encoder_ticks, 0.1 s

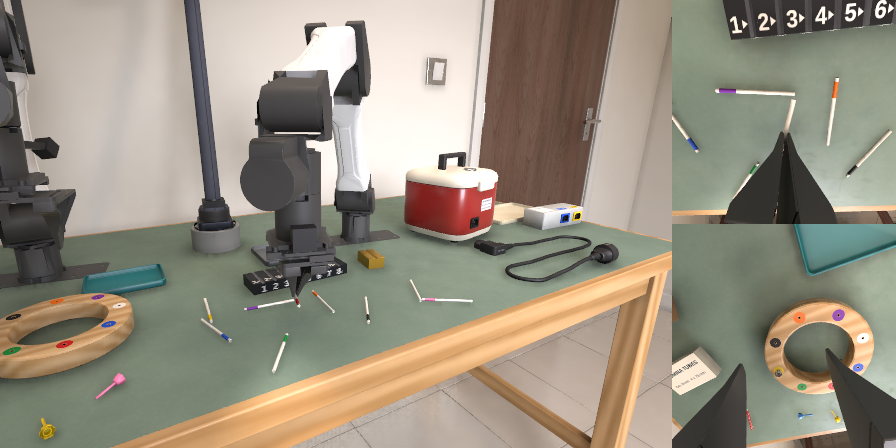R joints 13 -7 112 74 92 12, 254 -252 116, 2 -4 -100, -1 100 -4, 75. L joints 35 30 86 64 90 28, 346 78 38, 1 -1 -100, 12 99 -1, 3. Camera 844 -53 276, -90 35 -27, 36 93 0
2199,1968,3323,2894,3100,2190,75,2441,2385,3026,2772,3070,2363,3

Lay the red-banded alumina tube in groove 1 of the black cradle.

2199,1968,3323,2894,3100,2190,75,2485,2324,3094,2767,3070,2469,0
